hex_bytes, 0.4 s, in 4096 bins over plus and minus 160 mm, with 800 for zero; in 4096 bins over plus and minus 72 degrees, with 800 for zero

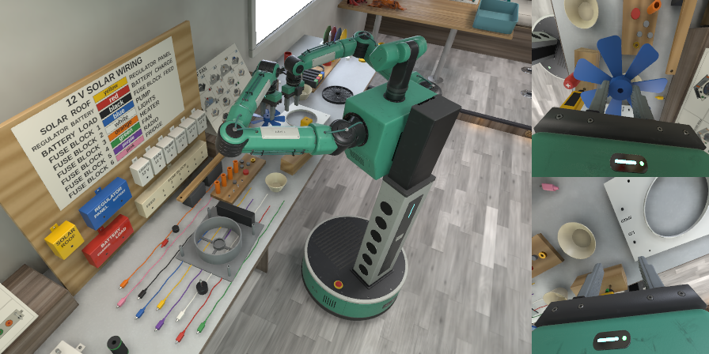R 133 957 1463, 0 100 0, 71 0 71, 58. L 17 887 1282, 0 100 -1, -81 1 59, 36. Base. Camera 1160, 1 70 71, 100 -1 0

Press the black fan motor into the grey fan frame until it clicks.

8027ED8027FC80380078F8138068067FE7FC800C2E565C56879
